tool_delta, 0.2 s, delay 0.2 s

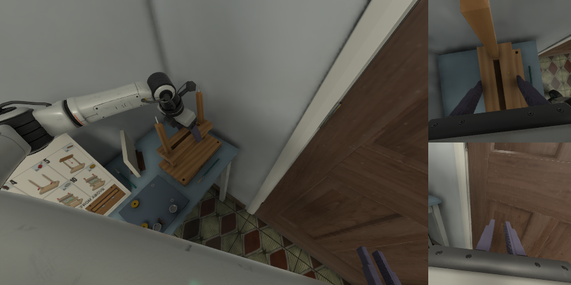R 414 521 23, 25 29 92, 97 0 -26, 26. L -99 503 429, 15 97 21, 80 0 -60, 86. Base. Head 14 53. Camera 1353, 0 80 61, 100 0 0

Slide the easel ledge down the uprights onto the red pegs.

R500500500500500500500 L498501503500500500522
